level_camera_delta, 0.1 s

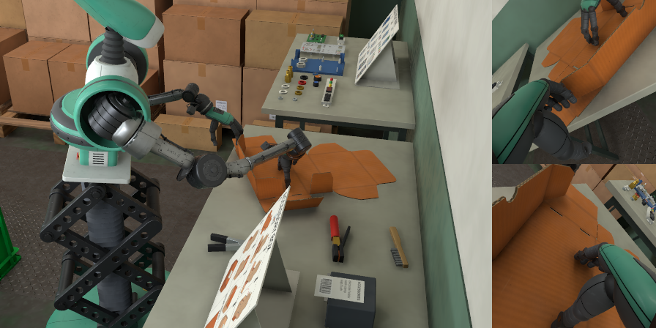R 147 979 1649, 0 100 4, -13 -4 99, 96, tips 15 -13 123, 21 106 124, 5 105 124, -12 107 122, -27 101 104. L -56 954 1846, 14 99 -2, -98 14 12, 67, tips 15 -6 124, 21 -88 125, 4 -87 125, -12 -89 122, -27 -91 109. Base. Camera 993, 1 49 87, 100 -2 0

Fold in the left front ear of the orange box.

R500519496497500502500t500502501i500500500m498503502r500499500l499503498 L541494479500485500501t500500500i500500500m500499500r500500500l500500500 B500500500
